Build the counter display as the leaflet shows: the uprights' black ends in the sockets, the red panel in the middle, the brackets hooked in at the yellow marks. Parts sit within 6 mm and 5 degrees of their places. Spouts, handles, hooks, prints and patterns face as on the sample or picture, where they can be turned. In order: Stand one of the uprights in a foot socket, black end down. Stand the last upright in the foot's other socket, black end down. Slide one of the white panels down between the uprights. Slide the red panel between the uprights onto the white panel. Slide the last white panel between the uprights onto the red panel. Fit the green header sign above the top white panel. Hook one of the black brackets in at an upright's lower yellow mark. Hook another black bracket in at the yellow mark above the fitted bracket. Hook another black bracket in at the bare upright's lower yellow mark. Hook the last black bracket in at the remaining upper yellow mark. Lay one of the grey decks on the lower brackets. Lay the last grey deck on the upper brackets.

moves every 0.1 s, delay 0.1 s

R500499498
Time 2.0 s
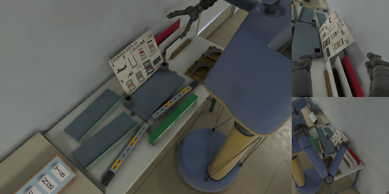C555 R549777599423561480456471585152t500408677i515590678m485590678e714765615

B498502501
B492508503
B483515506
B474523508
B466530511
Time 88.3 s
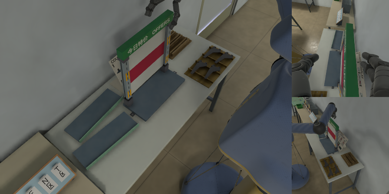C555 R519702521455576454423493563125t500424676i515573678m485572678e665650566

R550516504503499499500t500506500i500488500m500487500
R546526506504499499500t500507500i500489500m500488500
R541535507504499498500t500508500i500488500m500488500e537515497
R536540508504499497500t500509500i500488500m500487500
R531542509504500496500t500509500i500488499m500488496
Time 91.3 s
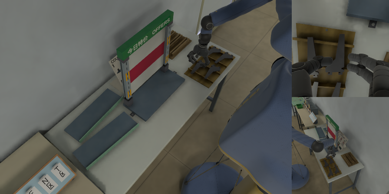C555 R591833562497600502419497558038t500469659i515529660m485529660e685689570

hold
hold
hold
R500507499
R500516499
R500520499
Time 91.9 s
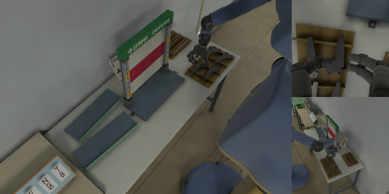C555 R591834563497600502419497558038t500469659i515529660m485529660e684689570

R500518498
R500514498
R500509499t500504500i500496500m500496500
R500504499t500505500i500495500m500495500
R501501498i500495500m500495500
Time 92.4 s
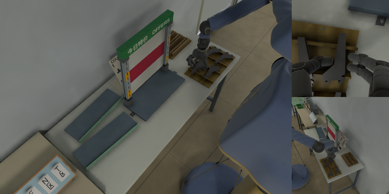C555 R591843563498600502419497558037t500469659i515529660m485529660e681694570

Rt500503500i500495500m500495500
Rt500503500i500495500m500495500
Ri500495500m500495500
Rt500499500i500495500m500500499
R500499499i500495500m500501500
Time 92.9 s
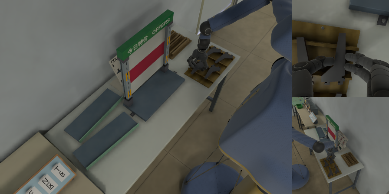C555 R591844562497600502419497558025t500474659i515521660m485522660e681694570

Rt500502498i500499499m500499499
R500498499t500505498i500499499m500497499
R500496499
R499491499i500498499m500496499
R498480497500499501500t500505498i500497498e505492499
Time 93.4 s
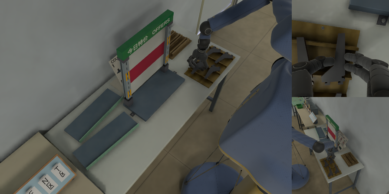C555 R591843563497600502419497558024t500474659i515520660m485522660e681694570

R494470495500498503500i500496498m500495498
R484465489499495508500t500506498m500494498
R475467483498491513500
R470471477497489515500t500507496i500495498e524497496
R468476473497489516500t500508496m500493497e520499496
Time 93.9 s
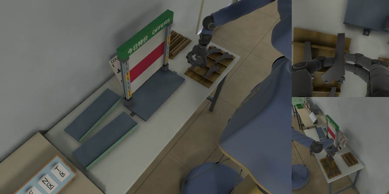C555 R585830559487599500416489552023t500474660i515519660m485522660e689690569

R466481469497488517500
R465484468497488517500
R466489465496489517500t500509495i500494497m500492496e508511497
R465490463496489517500e505509499
R465492462497489518500e503512499
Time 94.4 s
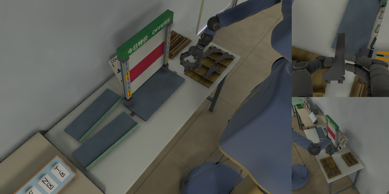C555 R567821543461591490413467536023t500474660i515519660m485522661e695692568

R465494461497489518500e500518499
R465495459497489518500e494518500
R464497458497489518500e490521501
R464497458498490519500e485522501
R464498458498490519500
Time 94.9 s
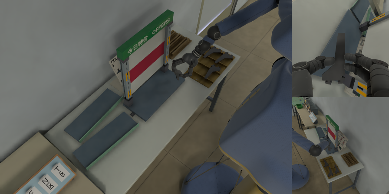C555 R547818523439575476421443522023t500474660i515519660m485522660e692699568

R464498457498490518500
R464499457498490518500e474530500
R464498456498490519500e471531499
R464499457498490519500e469533498
R464498457498491519500e466535496
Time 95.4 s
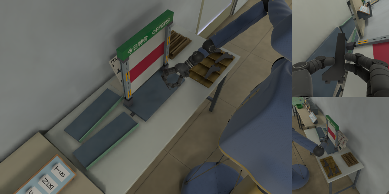C555 R528817502424553461439421511023t500474660i515519660m485522660e679712569

R463497457498491519500e464536494
R463495457498491519500e462536492
R463494457498491519500e461537490
R464493458498492519500e460536488
R464491459498492518500
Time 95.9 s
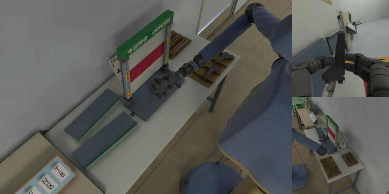C555 R509815480420526446466406506023t500474660i515519660m485522660e659729566

R464487461498492518500
R466486465498492517500i500494498e460530483
R472488477498494513500e469520487
R479492489499496508500e478512491
R489496497
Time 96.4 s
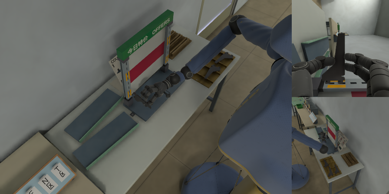C555 R491809462424500434494400506023t500474660i515519660m485522660e638744558

hold
hold
hold
R496498503500501498500
R492498507501502496500
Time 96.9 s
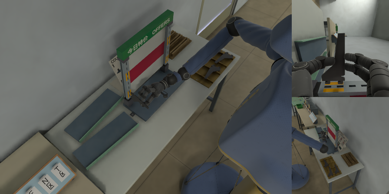C555 R488808462425498433497400507023t500474660i515519660m485522660e636745557

R492498506
R495498503
R497499500500500499500m500491495
R498498499
R498499498
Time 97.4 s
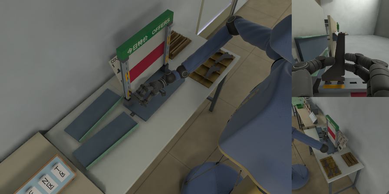C555 R485808465424501435493400506023t500474660i515519660m485521660e635744558

R498499498501500500500
R499499499501499500500
R500499501500498500500
R501499504500496500500
R502498505500494500500
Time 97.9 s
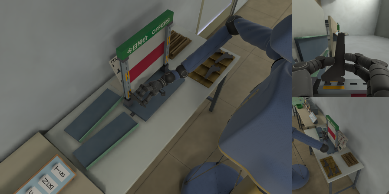C555 R485808464425502434493400506023t500474660i515519660m485521660e634743558

R502498505500493500500
R502499504500493500500
R502499502500495500500
Re496497500
hold
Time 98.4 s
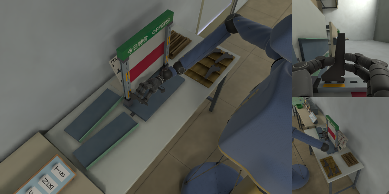C555 R486808467433501426492400506023t500474660i515519660m485521660e632740558

hold
R498499501501499500500
R497499504
R497501503
R499504501500499500500t500507497i500496499m500494498
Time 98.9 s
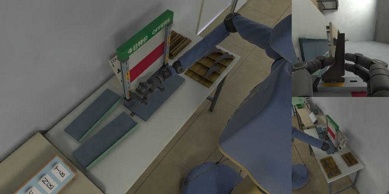C555 R485808468434502425492400505023t500474660i515519660m485521660e631739559

R500505499t500503499i500499500m500498499
R500505498t500499500i500501500m500501500
R500503498t500498500i500502500m500502500
R500501498t500496500i500504500m500504500
Rt500495500i500505500m500505500
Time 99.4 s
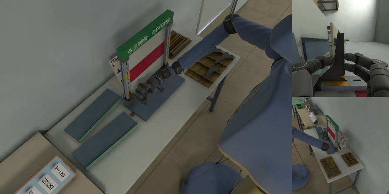C555 R485810468435502424492400505025t500473660i515519660m485522660e630741558

Rt500493500i500511500m500508500
Rt500496499m500507500
hold
R501499500t500500499
R504499504
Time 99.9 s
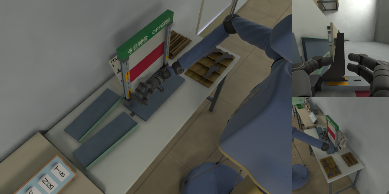C555 R485811468434502425492400505041t500466659i515530660m485530660e630741558

R510499509t500501500i500499500m500499500
R521501519501503498500t500503500e523492508
R532503527501505494500e536485513
R540504531501508490500e547480515
R543506531501511487500e552478514
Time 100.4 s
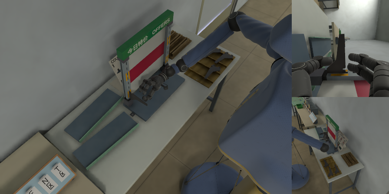C555 R493812476432505427488401505039t500469659i515530660m485530660e639737561

R545508530502512485500e554474513
R545508530502512484500e552474510
R545506531501511483500e552472508
R545506531501511483500e551473505
R545504531501510483500e548472503
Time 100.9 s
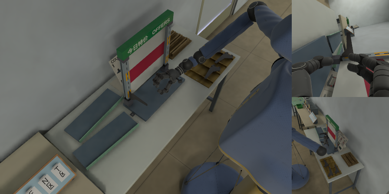C555 R516816493422526443463407508038t500469659i515530660m485530660e667724567

R545504531501510483500e546471501
R545503531502510483500e544471499
R545503531502510483500e542472497
R545503530502509482500
R544502529502509482500
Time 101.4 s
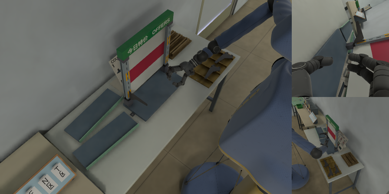C555 R540820511424550459440422516038t500469659i515530660m485530660e691710567

R544502529502509482500
R544502528502510482500e530479493
R543502528503510482500e524479494
R542502526503509482500
R542503525503509482500
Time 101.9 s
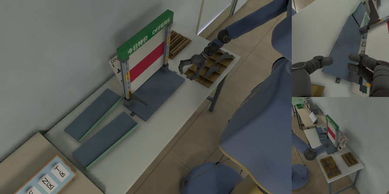C555 R564822527437573474423442526038t500469659i515530660m485530660e709699563

R542503524504510482500
R541504523504510481500
R541505521504510481500
R540506519504510482500e498491501
R540507518504510482500
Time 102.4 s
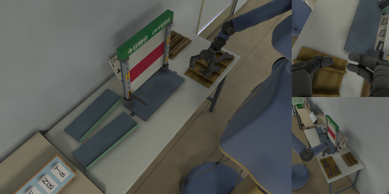C555 R587825540459590488414466539038t500469659i515530660m485530660e717694560

R539508516505509482500
R538510514505509481500
R538512512505510481500
R534511511504509482500
R522507507503506488500
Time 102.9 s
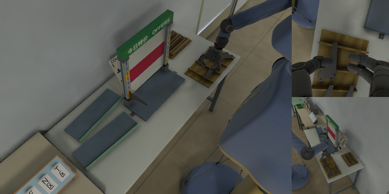C555 R609830549487599499415489552038t500469659i515530660m485530660e714692562

hold
hold
hold
hold
hold
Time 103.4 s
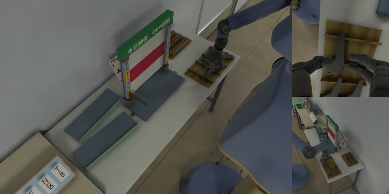C555 R615832551497600502418496557038t500469659i515530660m485530660e709692563

hold
hold
R499508499
R499517499
R500520499
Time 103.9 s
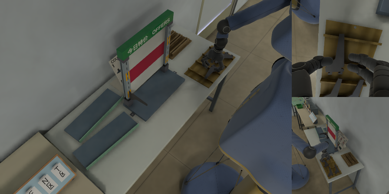C555 R615834551497600502418496557038t500469659i515530660m485530660e708692564

R500518499500500500500
R500514498
R500509498t500503500i500495500m500496500
R501504499t500504500m500495500
R500501499i500495500
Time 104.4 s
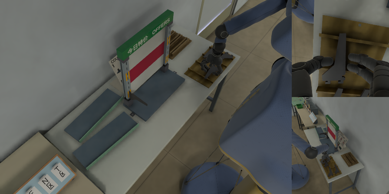C555 R615843551498600502418497556037t500470659i515529660m485529660e705696565

Rt500503500i500495500m500495500
Rt500503500i500495500m500495500
Ri500495500
Rt500503500i500495500m500495500
Rt500499500i500495500m500501500
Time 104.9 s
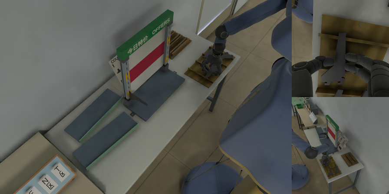C555 R615844551498600502418497556025t500474659i515521660m485523660e705696565

Rt500501499i500499499m500499500
Rt500503498i500498498m500498499
R500497499t500505498i500498498m500496499
R500492498
R498481497499499500500i500497499
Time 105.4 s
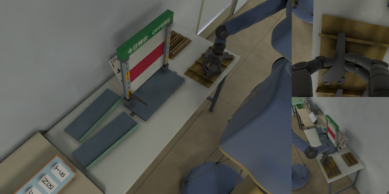C555 R615843551498600502418497556024t500474659i515520660m485522660e705696565

R494470495499498502500t500505498m500496498
R482464490497494506500i500496499
R471464482494490510500t500506497m500495497e513489496
R462465478493489512500
R460467475493489514500t500508496i500495498m500494497
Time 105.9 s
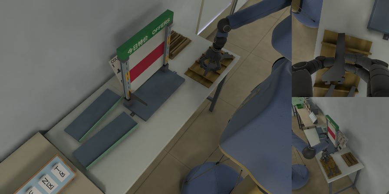C555 R605828546487599495413491548024t500474659i515519660m485522660e710692563

R460470474493489515500
R460472472493488516500
R459474471494489516500t500509496i500494497m500492497e503500499
R458475471494489516500
R458476470495489517500
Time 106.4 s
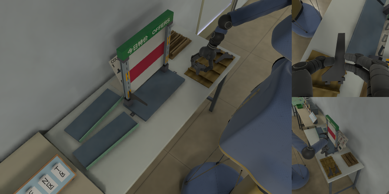C555 R584814532465591480410472532023t500474659i515519660m485522660e712691562

R458478469495490517500
R458479468496491518500e495504502
R458479468496491518500
R458480468496491518500
R458481468497491518500
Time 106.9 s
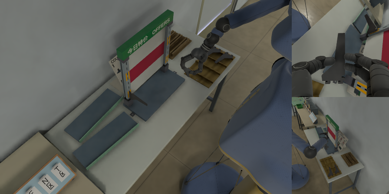C555 R561802516445576466417448519023t500474660i515519660m485522661e707692564

R459481467497491519500e482511505
R458480466497492519500
R458481467498493519500
R458481466498493518500
R459481466498493518500e471518505
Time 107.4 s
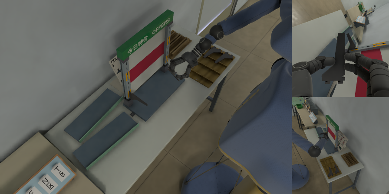C555 R539792500430555454435425510023t500474660i515519660m485522661e695698567

R459481466498493519500e467519504
R459480466498493519500
R459481466498494518500
R459480466498494518500t500510495i500494498e461526500
R459478466498494518500e458524499
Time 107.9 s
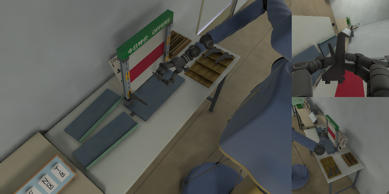C555 R517782482424530443460409506023t500474660i515519660m485522661e677708569

R459477466498495518500e457525497
R460477465498495517500e457526495
R461476466498495517500e457524494
R464477469498496516500e458523492
R471482480499497512500
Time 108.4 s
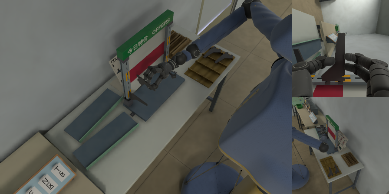C555 R496770465425505434488401506023t500474660i515519661m485522661e653720568

R479490491499499507500
R489495498
R497498499500500501500
hold
R500499498
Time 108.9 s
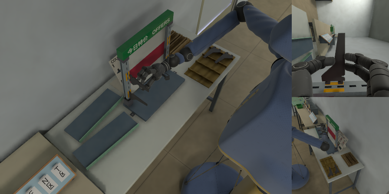C555 R489766462426498432497400507023t500474660i515519661m485522661e643725566

R498499499
R495498503500501499500
R492498507500501497500
R493498506
R495499503
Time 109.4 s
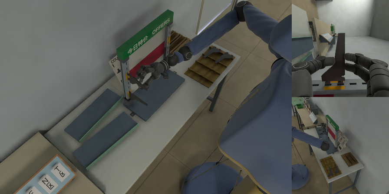C555 R486765464426499433494400507023t500474660i515519661m485522661e643724566

R497499499
hold
R499499497
R499499497501500500500
R499499499501499500500
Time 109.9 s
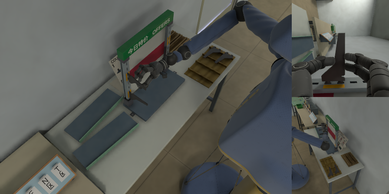C555 R485766465426500433494400507023t500474660i515519661m485522661e642724566

R500498500500497500500
R501499502499495500500
R502499504500494500500
R502499505501493500500e496492501
R502498504501493500500e495491501
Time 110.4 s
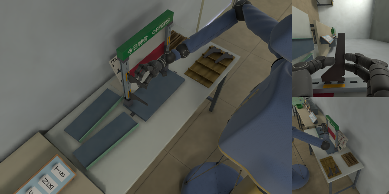C555 R485766466431500428494400507023t500474660i515519661m485522661e641723566

R501498502500495500500e496496500
hold
hold
hold
hold
R498499501501499500500
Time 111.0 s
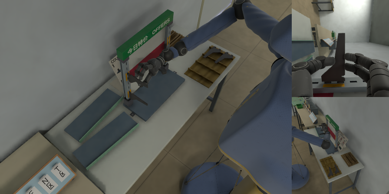C555 R486765468435499424493400507023t500474660i515519661m485522661e640720566

R496500503
R496501503
R499504500500499500500t500508496i500495498m500494497
R500505498t500503499i500498499m500498499
R500505498t500499500i500501500m500501500
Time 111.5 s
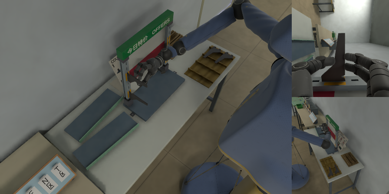C555 R485767469436500423493400506023t500474660i515519661m485522661e638720566

R500503498t500498500i500502500m500502500
Rt500496500i500504500m500504500
R500500498t500495500i500505500m500505500
Rt500493500i500511500m500509500
Rt500495499
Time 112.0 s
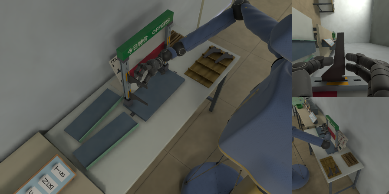C555 R485769469436500423493400506032t500470660i515523661m485526661e638722566

Rt500498499i500507499m500504499
hold
hold
R501499499
hold
hold
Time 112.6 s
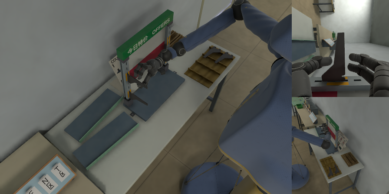C555 R485769469436500423493400506042t500467659i515532660m485531660e638722566

hold
R504498503
R510499509i500498500m500498500
R519502520500501498500t500501500e523493505
R527506529500502496500t500502500i500501500m500501500e533489507
R533510535500504493500i500499500m500500501e541487507
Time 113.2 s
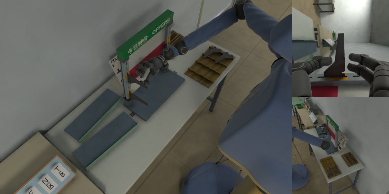C555 R489769473436501423492401506041t500467659i515531660m485530660e644720567

R536516535500505489500
R536517536501505487500m500499500
R536518536501505487500e544484503
R536518536501506487500e541484501
R536519536500506486500e540484500
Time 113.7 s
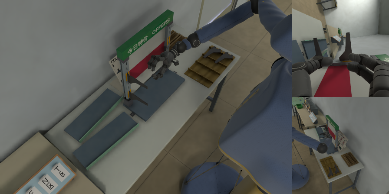C555 R507777493430513429475404507039t500469659i515530660m485530660e666713570

R536518536501506485500e540483499
R536519535501506485500e537483498
R536518535501507485500e534485496
R536518535501507485500e531483496
R536518535502507484500e531486495
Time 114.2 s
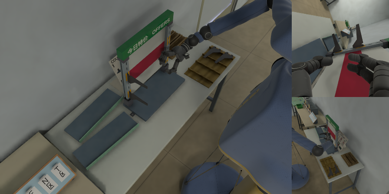C555 R526788513428532438452413512038t500469659i515530660m485530660e686704569

R536519535502507483500e528487495
R536518535502508483500e525486495
R536517535502508484500e522487495
R536517535503509484500e522489494
R536518534503509483500e518491495
